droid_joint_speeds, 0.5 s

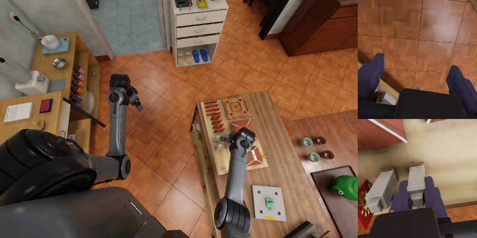R joints 26 -10 -13 47 12 -75 45, 544 -95 882, 0 0 -100, -64 -77 0, 23. L joints -1 -4 43 111 -7 -108 -36, 320 480 1028, 0 0 -100, 0 -100 0, 94. Torso joints 655. Base. Head 41 69. Camera 202 37 1762, 27 24 -93, 65 -76 0

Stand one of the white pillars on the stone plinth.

[-0.25, 0.16, 0.03, 0.65, 0.05, -0.36, -0.10, 1.00, 0.00, 0.00, 0.00, 0.00, 0.00, 0.00, 0.00, 0.00, 0.000, 0.000, 0.000, 0.000, 0.00, 0.00]
